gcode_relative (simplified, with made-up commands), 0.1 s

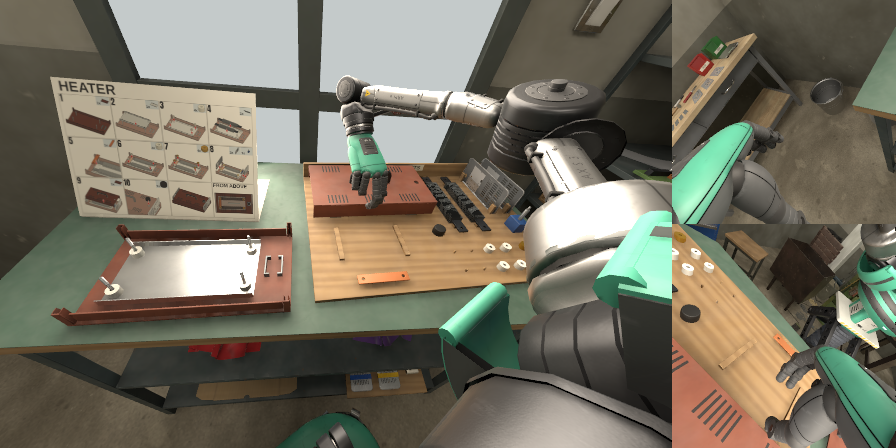R 453 -396 108, -1 1 -100, -97 23 1, 43, tips 15 18 124, 24 76 126, 6 76 125, -10 41 66, -22 39 60. L 377 424 166, -1 0 -100, -85 -52 1, 96, tips 15 12 123, 21 -106 124, 4 -106 125, -13 -107 122, -28 -104 102. Base. Head -35 37. Camera 139 -50 449, 55 -46 -70, -57 -82 9

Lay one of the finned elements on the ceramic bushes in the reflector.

T1 G91 G1 X-5.2 Y-27.4 Z0.4 A0.0 B0.0 C10.8 S43.0
